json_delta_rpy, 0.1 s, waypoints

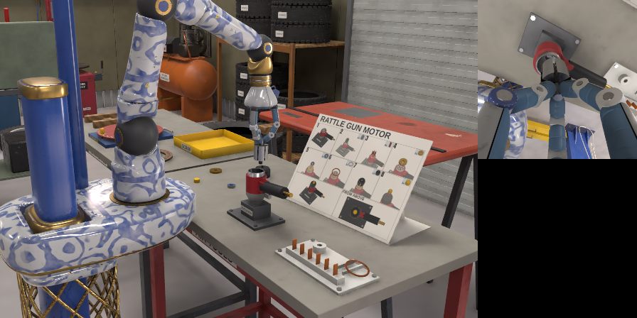R 404 -71 247, 0 -7 -100, -4 -100 7, 6, tips 0 -11 145, 10 5 145, -10 6 145. Base. Camera -423 -1263 637, 51 81 -30, 85 -53 0

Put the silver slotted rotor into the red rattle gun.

{"arm": {"position": {"x": -11.0, "y": 4.3, "z": -9.3}, "rotation": {"roll": 0.9, "pitch": 0.3, "yaw": -0.8}, "grip": 0.00, "thumb": {"thumb_x": 0.0, "thumb_y": 13.6, "thumb_z": -7.8}, "index": {"index_x": -18.8, "index_y": -8.4, "index_z": -12.0}, "middle": {"middle_x": 18.6, "middle_y": -11.1, "middle_z": -12.8}}, "base": {"forward": 0.5, "left": -0.4, "turn_left": 0.0}}
